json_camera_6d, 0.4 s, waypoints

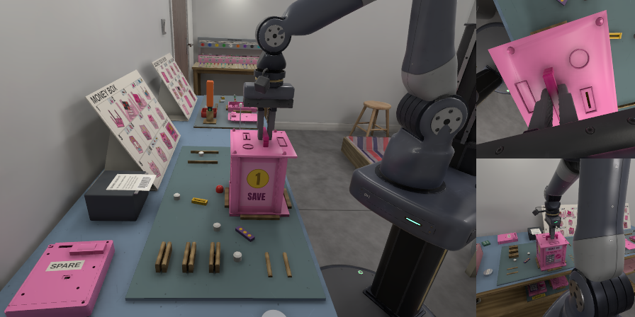R 65 -59 696, -3 90 44, -100 -2 -4, 11. Base. Camera 443, 4 -90 -44
{"arm": {"position": [0.065, -0.059, 0.696], "rotation": [0.028, 0.445, -0.895, -0.999, -0.016, -0.039], "gripper": 0.011}, "base": [0.000, 0.000, 0.000]}

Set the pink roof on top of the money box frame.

{"arm": {"position": [0.065, -0.058, 0.697], "rotation": [0.029, 0.439, -0.898, -0.999, -0.021, -0.042], "gripper": 0.000}, "base": [0.000, 0.000, 0.000]}
